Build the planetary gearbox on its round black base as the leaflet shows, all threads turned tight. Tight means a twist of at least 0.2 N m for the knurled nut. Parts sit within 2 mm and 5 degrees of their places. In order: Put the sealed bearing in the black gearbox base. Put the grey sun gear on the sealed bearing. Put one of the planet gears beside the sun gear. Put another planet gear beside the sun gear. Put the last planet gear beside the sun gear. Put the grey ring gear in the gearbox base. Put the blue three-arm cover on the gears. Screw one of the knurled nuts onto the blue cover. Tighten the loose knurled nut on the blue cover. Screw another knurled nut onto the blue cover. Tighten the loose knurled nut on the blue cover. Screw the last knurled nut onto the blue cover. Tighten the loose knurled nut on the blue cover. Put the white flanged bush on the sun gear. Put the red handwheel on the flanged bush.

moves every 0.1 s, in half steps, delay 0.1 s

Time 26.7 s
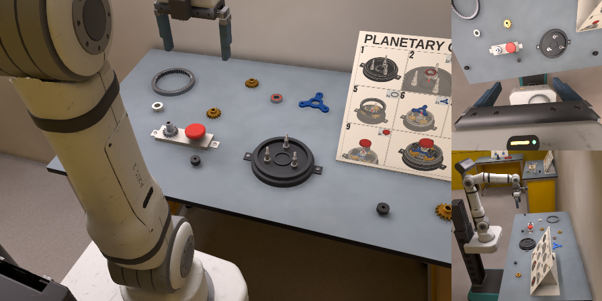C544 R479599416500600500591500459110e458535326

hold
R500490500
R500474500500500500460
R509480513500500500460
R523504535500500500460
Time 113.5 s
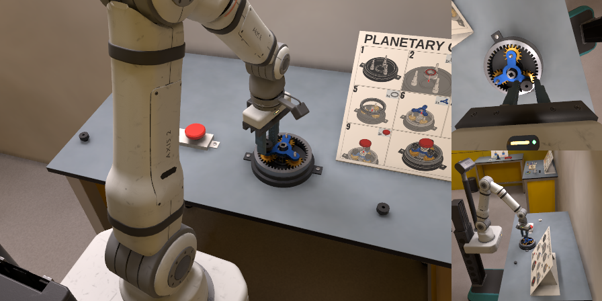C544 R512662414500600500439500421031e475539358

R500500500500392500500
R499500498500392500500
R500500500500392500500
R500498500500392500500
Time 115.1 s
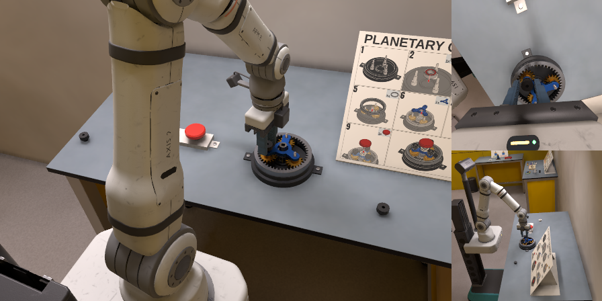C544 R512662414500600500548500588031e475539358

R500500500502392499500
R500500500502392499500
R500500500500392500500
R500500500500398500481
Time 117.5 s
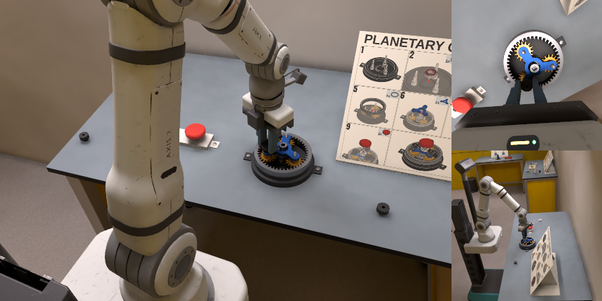C544 R512662414500600500555500417023e475539358

R499498498501608502500
R499498498501608502500
R499498498501610502500
R499498498500610500500
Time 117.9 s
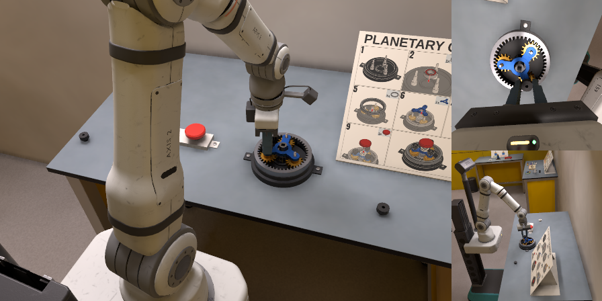C544 R512662414500600500476500403023e475539358

R499498498500608500500
R499498498500608500500
R500498500500608500500
R500498500500608500500
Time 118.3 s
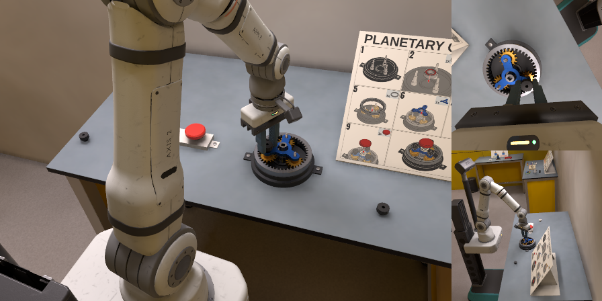C544 R512662414500600500412500452023e475539358

R500498500500608500500
R500498500500600500510
R500498500500568500508
R500498500500532500500
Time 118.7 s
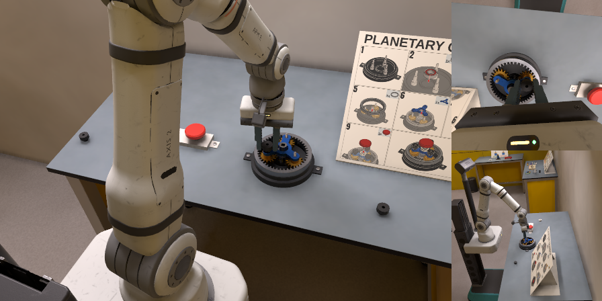C544 R512662414500600500403500525030e475539358

R500500500500510500500
hold
hold
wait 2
R500498500500454500500
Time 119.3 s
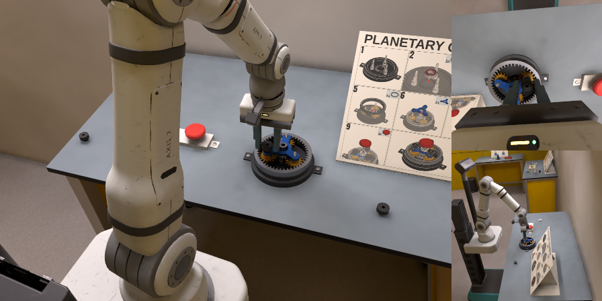C544 R512662414500600500406500533031e475539358

R500498500500410500500
R500500500500394500500
R500500500500392500500
R499500498500392500500
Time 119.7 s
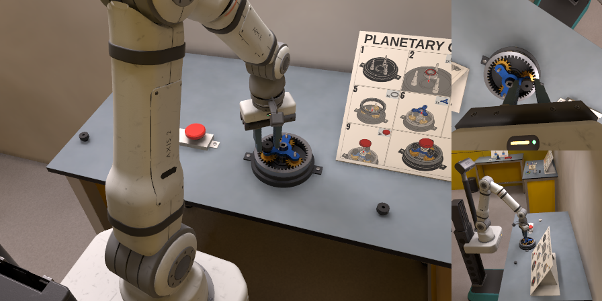C544 R512662414500600500405500470031e475539358

R499500498500392500500
R500500500500392500500
R500500500500392500500
R500500500500392500500
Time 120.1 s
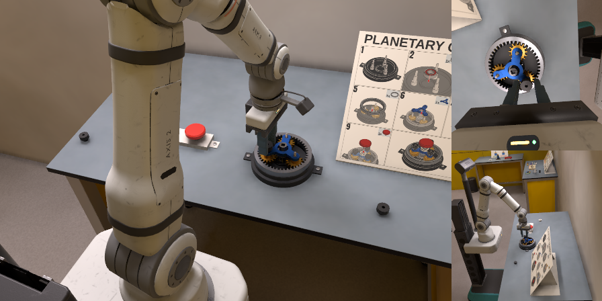C544 R512662414500600500457500410031e475539358

R500498500500392500500
R500498500500392500500
R500500500500392500500
R500500500500392500500
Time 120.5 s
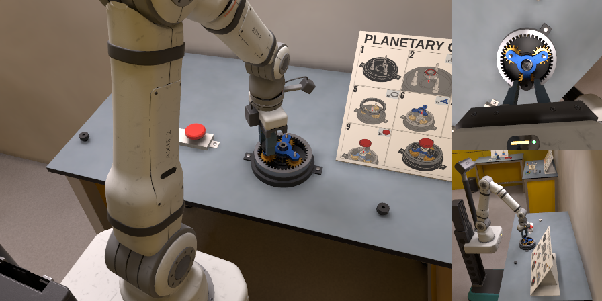C544 R512662414500600500537500407031e475539358

R500500500500392500500
R500500500500392500500
R500500500500392500500
R500500500500392500500
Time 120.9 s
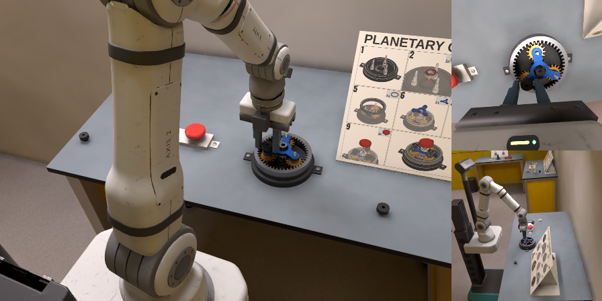C544 R512662414500600500593500464031e475539358

R500500500499392498500
R500500500499392498500
R500498500500392500500
R502498499500392500500
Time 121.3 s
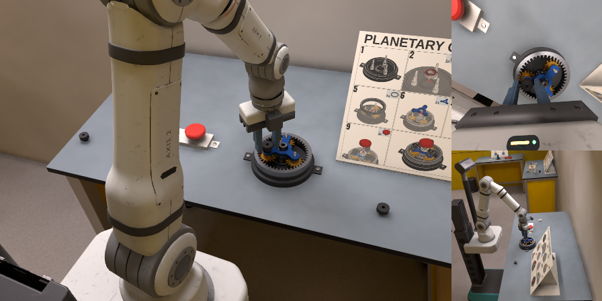C544 R512662414500600500590500544031e475539358

R500500500500392500500
R500500500500392500500
R500500500500392500500
R500500500500392500500
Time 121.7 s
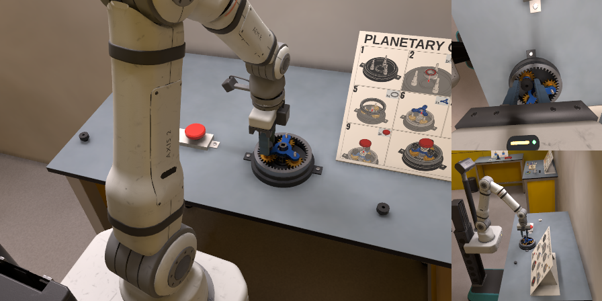C544 R512662414500600500529500596031e475539358

R500500500500392500500
R500500500500392500500
R499500498500400500481
R499500498500432500500
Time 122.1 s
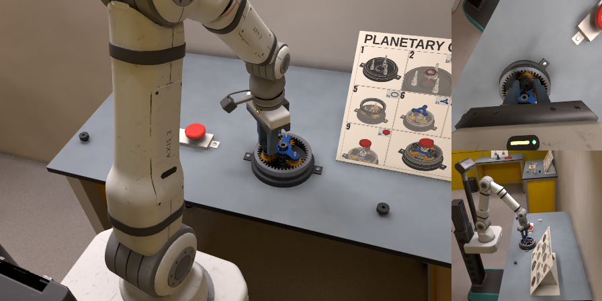C544 R512662414500600499450500587031e475539358

R500498500500476500500
R500498500500536500500
R502498499500584500500
R502498499500604500500
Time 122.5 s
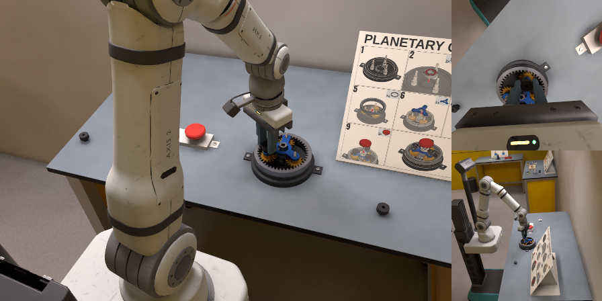C544 R512662414500600499451500587024e475539358

R502498499500608500500
R502498499500610500500
R502498499500610500500
R502498499500608500500
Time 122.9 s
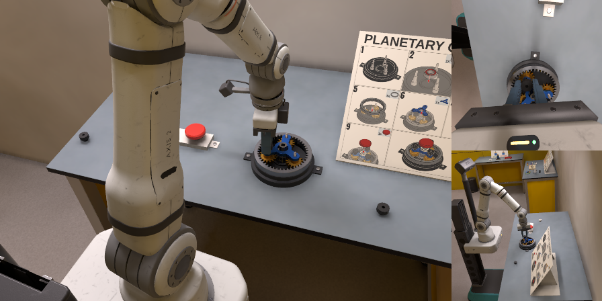C544 R512662414500600500530501595024e475539358

R502498499500608500500
R501498497500610500500
R501498497500610500500
R501498497500608500500
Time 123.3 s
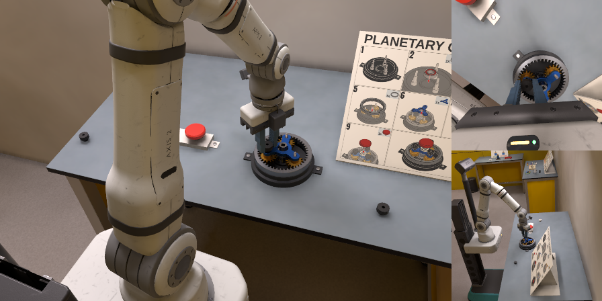C544 R512662414500600500590500543024e475539358

R501498497500608500500
R501498497500610500500
R501498497500610500500
R501498497500608500500
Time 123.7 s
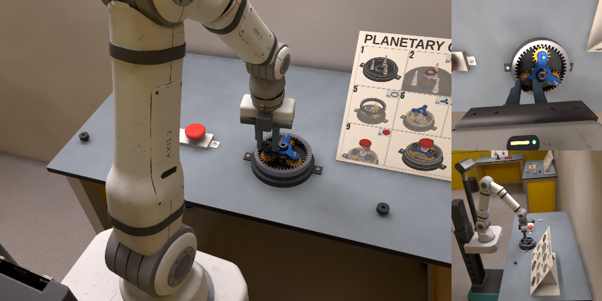C544 R512662414500600500593500463024e475539358

R499498498500608500500
R499498498500608500500
R499498498500608500500
R499498498500608500500
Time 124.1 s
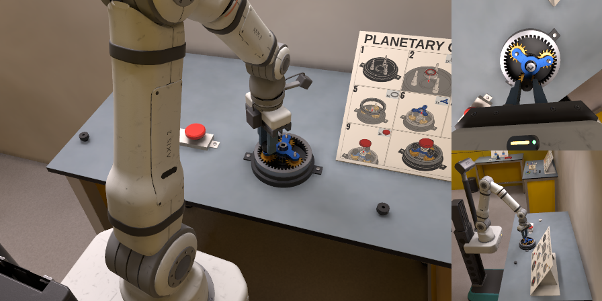C544 R512662414500600500537500407024e475539358

R499498498500608500500
R499498498500608500500
R499498498500608500500
R499498498501608502500
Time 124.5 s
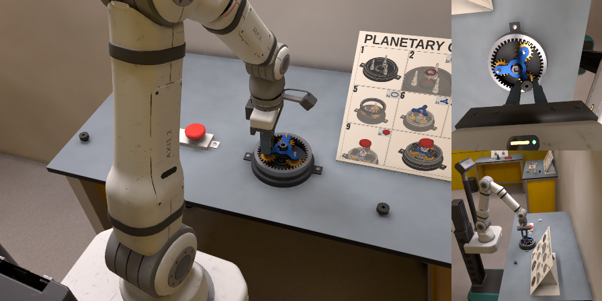C544 R512662414500600500457500410024e475539358

R499498498501608502500
R499498498500610500500
R500498500500610500500
R500498500500608500500
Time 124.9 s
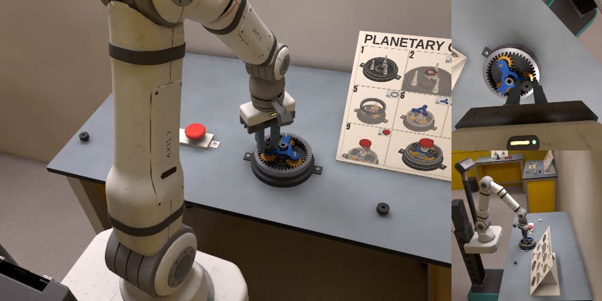C544 R512662414500600500404500471024e475539358

R500498500500600500510
R500498500500568500507
R500498500500532500500
hold
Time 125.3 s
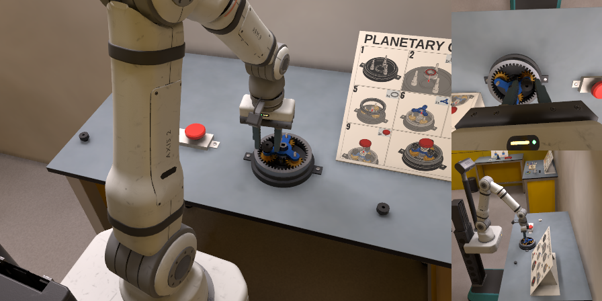C544 R512662414500600500405500531034e475539358

R500498500500502500500
hold
R500500500
hold
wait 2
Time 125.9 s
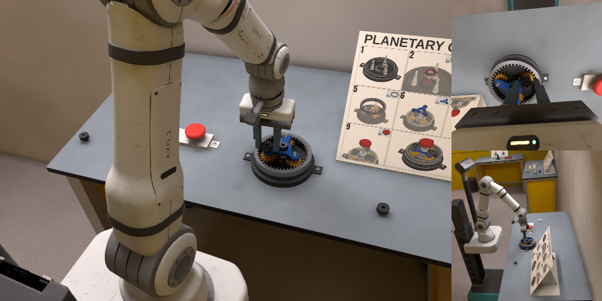C544 R512662414500600500406500533031e475539358

R500500500500458500500
R500500500500414500500
R500500500500400500500
R500500500500400500500
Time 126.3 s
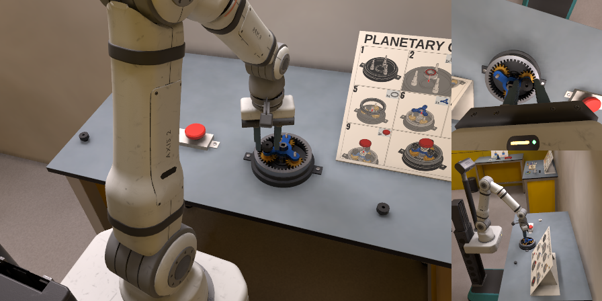C544 R512662414500600500400500493031e475539358

R500498500500400500500
R500498500500400500500
R499500498500400500500
R500500500500400500500
